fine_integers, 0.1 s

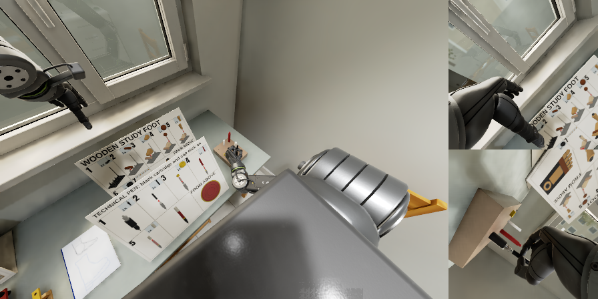R 421 -350 103, 45 -89 -8, 89 46 1, 0, tips 14 30 91, 17 45 91, 5 38 53, -9 36 47, -19 35 43. L 564 75 442, 0 0 -100, -100 0 0, 81, tips 13 10 103, 18 -89 104, 3 -90 105, -11 -90 102, -24 -88 86. Base. Head -36 55. Camera 111 -43 710, 46 -34 -82, -59 -81 0
42103,-34989,10335,9025,14571,-8194,0,1439,2998,9094,1662,4484,9115,522,3823,5296,-868,3615,4705,-1853,3495,4290,56355,7546,44193,22212,-22203,-32,8060,1263,1034,10330,1774,-8905,10425,332,-8956,10524,-1054,-9011,10210,-2367,-8789,8573,0,0,0,-6304,9646

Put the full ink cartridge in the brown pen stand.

42189,-35045,10271,9308,14730,-7932,9,1646,3717,8774,1715,3797,8637,524,3826,5286,-892,3550,4770,-1791,3495,4373,56341,7550,44205,22211,-22202,-44,8060,1263,1034,10330,1774,-8905,10425,332,-8956,10524,-1054,-9010,10210,-2367,-8789,8573,2,2,0,-6302,9646
